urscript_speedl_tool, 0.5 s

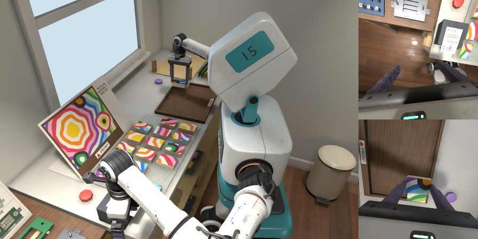R 8 868 1514, 0 100 0, -95 0 32, 81. L -142 752 467, 0 100 0, 7 0 100, 128. Base. Camera 1805, 0 61 79, 100 -1 0

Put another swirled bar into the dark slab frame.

speedl(in_tool([-0.002, 0.002, 0.022, 0.00, 0.01, 0.00]), a=5) # right
rq_move(113) # right
speedl(in_tool([0.000, 0.000, 0.000, 0.00, 0.00, 0.00]), a=5) # left
rq_move(0) # left
set_base([0.000, 0.000, 0.000])
